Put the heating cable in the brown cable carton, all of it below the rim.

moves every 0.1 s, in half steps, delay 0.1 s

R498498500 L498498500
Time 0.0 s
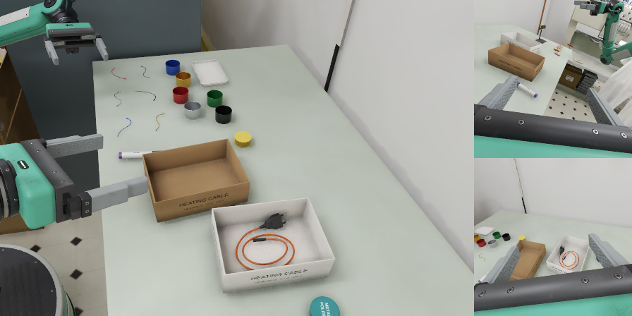C543 R470588338574525562566489425110e398647254 L411627466550516415416485448110e295647508

R506498502500504502500
R520500508498508508500
R534506518496512514500
R546508524494518518500
R554514525494522522500
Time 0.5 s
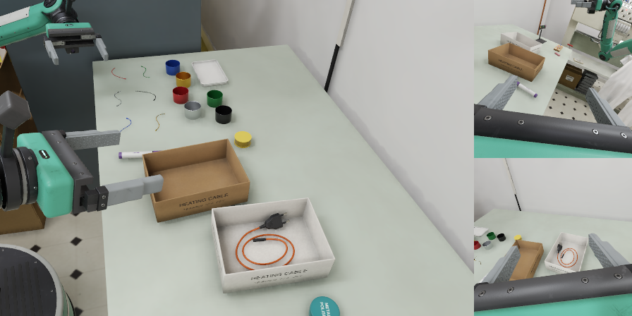C543 R478589342577534554559493420110e409638254 L411627466550516415416485448110e295647508

R556520525494524524490
R556526525494524524500
R556534527492524524500
R558548529494524522500
R562564533494520520500
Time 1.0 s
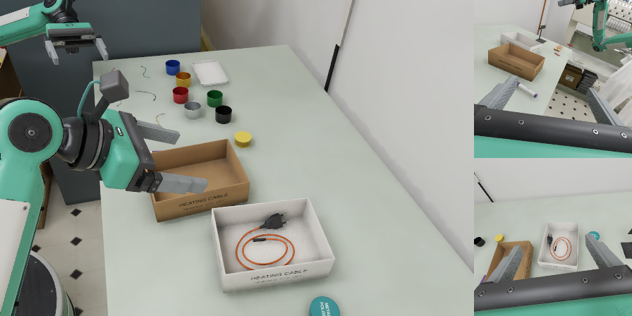C543 R494598350577554533540500408100e427630266 L411627466550516415416485448110e295647508

R558578531494518520500
R552586528496518518500
R546592524496518516500e509534554
R542594522496516516500e504534552 L498498498
R538594522496516516500
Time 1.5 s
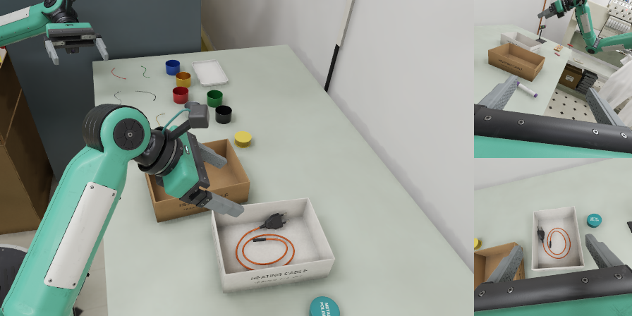C543 R509622358571569518524501403100e432637281 L410627466550516415416485448110e295647508

R536590520496516514500e510508532
R530572516496512512500e514494518
R522554512498510510500e510498520
R512534508e502506518
hold
